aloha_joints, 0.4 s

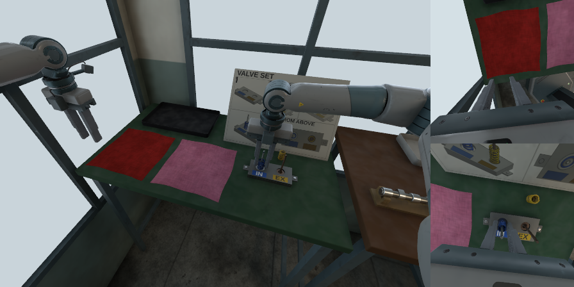R joints 93 53 -96 113 -90 86 -90, 555 -287 42, 0 0 -100, -50 -86 0, 26. L joints 102 36 -98 77 100 -91 9, 710 273 143, 0 0 -100, -53 -85 0, 44. Torso joints 620. Base. Head -13 41. Camera 138 -20 534, 74 -17 -65, -23 -97 0
[1.786, 0.633, -1.709, 1.348, 1.739, -1.593, 0.150, 0.34, 1.619, 0.924, -1.672, 1.975, -1.573, 1.498, -1.563, 0.20, 0.620, 0.000, 0.000, 0.000, -0.228, 0.708]

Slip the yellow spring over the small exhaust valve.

[1.786, 0.633, -1.709, 1.349, 1.739, -1.593, 0.150, 0.34, 1.641, 0.925, -1.661, 1.975, -1.549, 1.520, -1.565, 0.34, 0.620, 0.000, 0.000, 0.001, -0.228, 0.708]
